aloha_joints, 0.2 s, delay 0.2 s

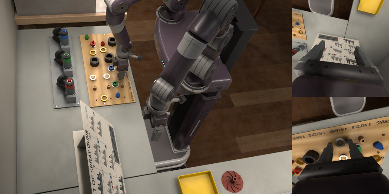R joints -15 53 42 104 0 -19 15, 280 -129 30, 0 0 -100, 0 100 0, 49. L joints 38 2 15 124 0 38 -38, 283 365 358, 0 0 -100, 0 100 0, 94. Torso joints 879. Base. Camera 563 840 1315, -25 -51 -82, -96 22 15
[0.666, 0.040, 0.270, 2.168, -0.007, 0.661, -0.661, 1.00, -0.262, 0.931, 0.726, 1.820, -0.006, -0.339, 0.265, 0.52, 0.879, 0.000, 0.000, 0.000]

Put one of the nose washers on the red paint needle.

[0.666, 0.040, 0.270, 2.168, -0.007, 0.661, -0.661, 1.00, -0.261, 0.968, 0.729, 1.788, -0.006, -0.345, 0.265, 0.52, 0.879, 0.000, 0.000, 0.000]
